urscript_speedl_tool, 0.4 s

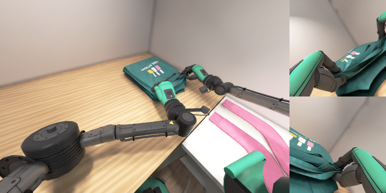R 269 314 507, -35 69 63, -29 -72 63, 2, tips 16 37 125, 26 53 127, 7 54 129, -13 47 122, -27 49 109. L 107 313 352, -13 69 71, 23 72 -65, 2, tips 21 -33 125, 21 -52 126, 5 -49 125, -12 -47 122, -28 -49 109. Base. Head -20 32. Camera 379, 6 72 69, 100 -9 0

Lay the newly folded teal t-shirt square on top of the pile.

speedl(in_tool([0.001, 0.002, -0.001, 0.00, 0.00, 0.00]), a=5) # right
rq_move(175) # right
set_thumb([-0.008, -0.109, 0.033]) # right
set_index([0.004, 0.088, 0.019]) # right
set_middle([-0.001, 0.081, 0.013]) # right
set_ring([-0.001, 0.054, 0.000]) # right
set_little([-0.001, 0.054, 0.000]) # right
speedl(in_tool([0.000, 0.000, -0.001, 0.00, 0.00, 0.00]), a=5) # left
rq_move(177) # left
set_thumb([-0.009, 0.102, 0.031]) # left
set_index([0.005, -0.090, 0.018]) # left
set_middle([-0.002, -0.076, 0.013]) # left
set_ring([0.000, -0.058, 0.001]) # left
set_little([-0.001, -0.055, 0.000]) # left
set_base([0.000, 0.000, 0.000])
set_head([0.00, 0.00])
